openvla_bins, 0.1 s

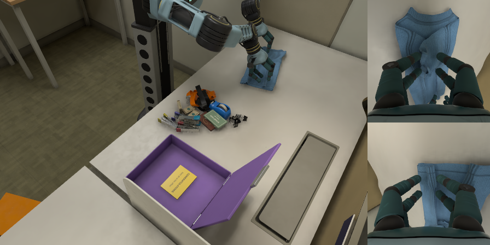R 364 -206 1177, 48 72 49, -75 5 66, 28, tips 18 -22 131, 19 22 131, -19 22 131, -19 -22 131. L 399 -366 1303, 44 73 53, 78 -1 -63, 28, tips 19 22 131, 19 -22 131, -19 -23 131, -19 23 131. Base. Camera 1563, 0 -64 -77

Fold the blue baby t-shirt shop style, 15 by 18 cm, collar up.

126 125 125 130 125 130 64 128 128 128 128 128 128 128 128 128 128 128 128 127 125 125 130 125 130 63 128 128 128 128 128 128 128 128 128 128 128 128 128 128 128
